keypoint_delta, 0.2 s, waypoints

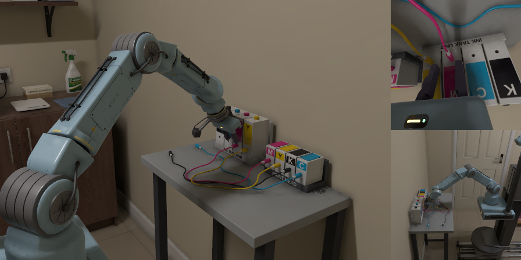R 112 442 1241, 39 88 28, -58 0 81, 33. Camera 525, 0 32 95, 100 0 0

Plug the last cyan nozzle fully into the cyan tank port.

R491489499502500507481500512
